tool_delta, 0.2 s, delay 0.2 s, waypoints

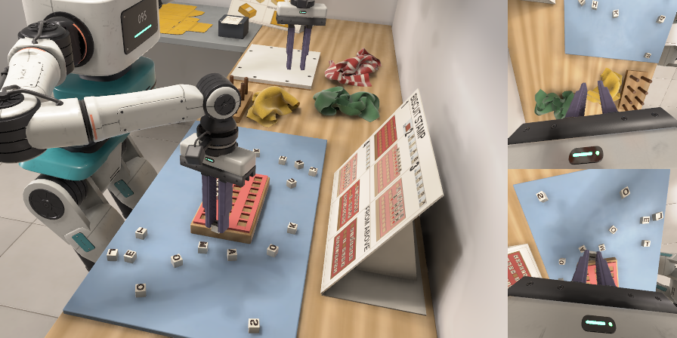R -39 569 679, 1 100 -1, -87 1 49, 17. L 144 463 1256, 0 100 0, -100 0 -4, 27. Base. Camera 664, 3 55 84, 100 -5 0

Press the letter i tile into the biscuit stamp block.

R409573499499499468483 L500500500500500501500 B501500500
